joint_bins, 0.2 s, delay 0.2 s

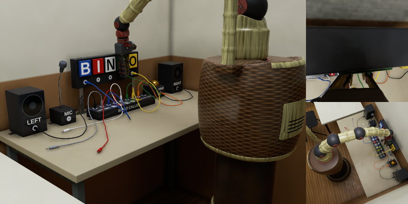R joints -4 47 35 45 -10 48 1, 807 17 962, 9 -12 -99, 15 -98 14, 20. Torso joints 388. Base. Camera -697 1089 1308, 73 -62 -27, -65 -76 0

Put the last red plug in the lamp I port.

128 122 130 132 128 128 128 40 128 128 128 128
